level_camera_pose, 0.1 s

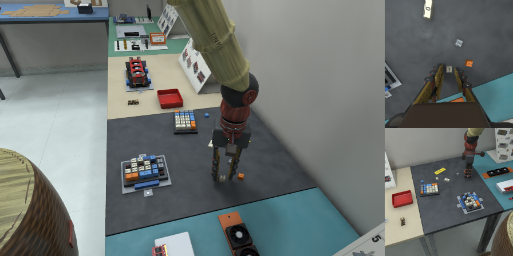R 117 516 445, 1 100 0, 99 -1 -11, 31. Camera 552, 3 62 78, 100 -5 0
R529629361501600500599499489031

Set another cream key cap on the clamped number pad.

R530629361501600500599499489031
